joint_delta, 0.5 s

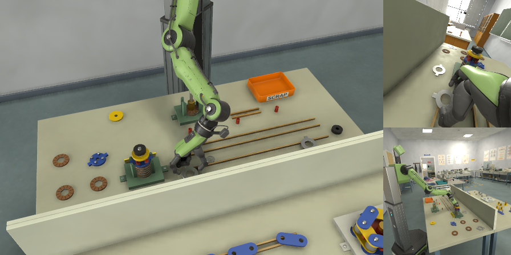R joints 12 42 55 -76 124, 379 -648 827, 23 -20 -95, -64 -77 1, 37, tips 15 11 113, 15 82 114, 6 44 74, -10 40 66. Torso joints 798. Base. Camera 801 -1190 1749, -42 55 -72, 80 59 -1

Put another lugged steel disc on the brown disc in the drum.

R495494478554467499t500501500i500500500m500500500r500500500 B500500500
